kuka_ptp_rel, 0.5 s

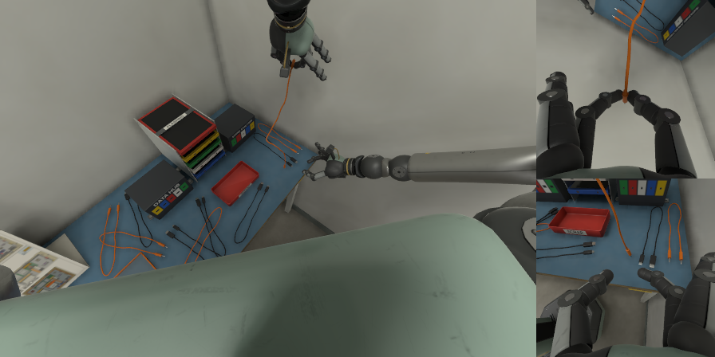R joints 68 74 -120 108 7 8 148, 488 -249 111, 50 65 -57, 80 -60 1, 34, tips 0 -27 145, 23 100 131, 0 25 146, -23 98 133. L joints 132 -8 -117 81 -49 17 72, 605 -173 459, 45 -24 -86, 44 90 -1, 3, tips 0 11 145, 23 -86 142, 0 -10 147, -23 -86 142. Torso joints 888. Base. Camera 119 -16 756, 47 -9 -88, -19 -98 0

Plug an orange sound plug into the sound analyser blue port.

R: PTP_REL {A1 -1.54, A2 -3.84, A3 0.81, A4 -2.22, A5 1.19, A6 -1.51, A7 1.04}
R: GRIP(34.3)
R: SET_ring({ring_x 0.0, ring_y -0.9, ring_z 0.8})
L: PTP_REL {A1 1.64, A2 0.15, A3 1.05, A4 -1.56, A5 -1.38, A6 2.50, A7 -1.10}
L: GRIP(0.0)
